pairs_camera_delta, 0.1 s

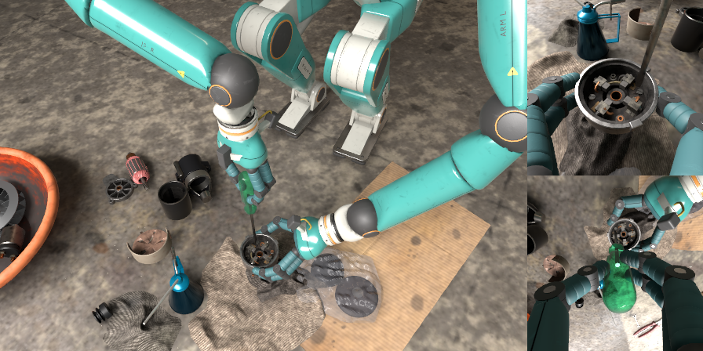R -29 23 721, 6 64 76, 76 47 -45, 13, tips 0 -15 145, 12 13 145, -12 18 146. L -5 164 851, -85 36 38, -4 -77 64, 72, tips 0 46 145, 12 -43 146, -12 -43 146. Camera 846, -4 -63 -78

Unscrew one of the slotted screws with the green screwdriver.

R: position x=-2 y=+0 z=+0 rotation rx=+2.4 ry=+17.8 rz=+19.6 grip=-13 thumb thumb_x=+0 thumb_y=+28 thumb_z=-15 index index_x=+0 index_y=-19 index_z=-9 middle middle_x=+0 middle_y=-28 middle_z=-14 | L: position x=+1 y=-2 z=+0 rotation rx=-0.5 ry=-2.1 rz=-2.2 grip=-15 thumb thumb_x=+0 thumb_y=-34 thumb_z=-8 index index_x=+0 index_y=+29 index_z=-5 middle middle_x=+0 middle_y=+28 middle_z=-5
